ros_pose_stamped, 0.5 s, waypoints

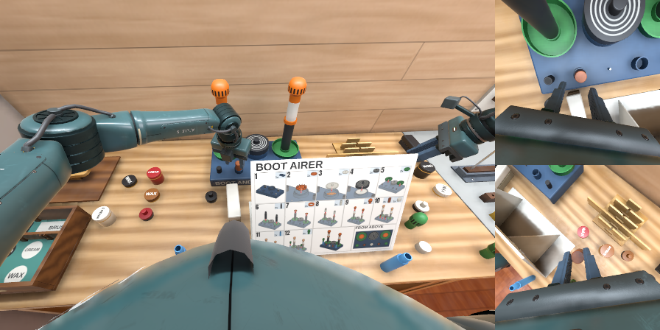R 460 -495 214, 26 38 -89, 82 -57 0, 23. L 548 12 119, 17 -6 -98, -39 -92 -1, 42. Base. Head -3 49. Camera 107 -5 616, 65 -4 -76, -6 -100 0
right_pose: {position: {x: 0.4604, y: -0.4949, z: 0.2145}, orientation: {x: -0.861, y: -0.449, z: -0.211, w: 0.109}}
right_gripper: {position: 0.0227}
left_pose: {position: {x: 0.5482, y: 0.0118, z: 0.1189}, orientation: {x: 0.975, y: -0.200, z: 0.092, w: 0.014}}
left_gripper: {position: 0.0425}
base: {forward: 0.0000, left: 0.0000, turn_left: 0.000}
head: {pan: -0.059, tilt: 0.860}

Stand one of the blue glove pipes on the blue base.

right_pose: {position: {x: 0.5332, y: -0.4113, z: 0.2606}, orientation: {x: -0.837, y: -0.469, z: -0.244, w: 0.139}}
right_gripper: {position: 0.0179}
left_pose: {position: {x: 0.4466, y: 0.0686, z: 0.1320}, orientation: {x: 0.978, y: -0.201, z: 0.056, w: 0.008}}
base: {forward: 0.0000, left: -0.0002, turn_left: 0.000}
head: {pan: -0.060, tilt: 0.859}
